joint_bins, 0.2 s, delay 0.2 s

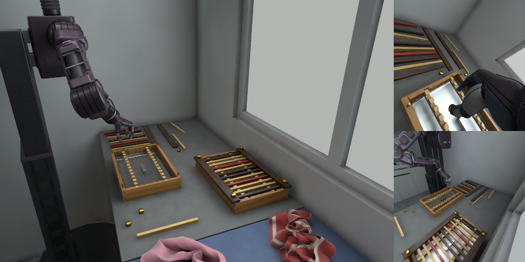R joints -5 63 -66 138 -21 -62 76, 232 -156 133, 1 1 -100, 98 22 1, 20, tips 12 18 104, 13 64 105, 6 37 62, -8 34 55, -18 33 50. Torso joints 849. Base. Camera -58 -1254 614, 47 79 -38, 86 -51 -1

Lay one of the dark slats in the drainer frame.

150 102 119 119 153 122 92 38 129 132 127 129 124 127 128 128 127 128 128 128 128 128 127 128 128 128 128
